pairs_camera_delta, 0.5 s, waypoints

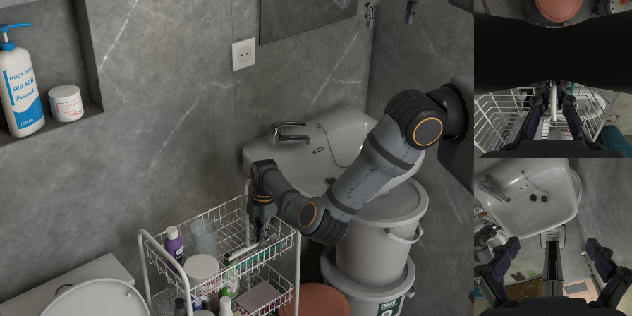R 430 -375 1626, 3 85 53, 97 -15 18, 106. L 69 233 1672, -3 86 52, 61 42 -67, 10. Camera 1874, -3 -85 -53

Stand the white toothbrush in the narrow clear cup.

R: position x=+0 y=+0 z=-1 | L: position x=-54 y=-45 z=-53 rotation rx=+10.2 ry=-37.5 rz=-3.0 grip=-10
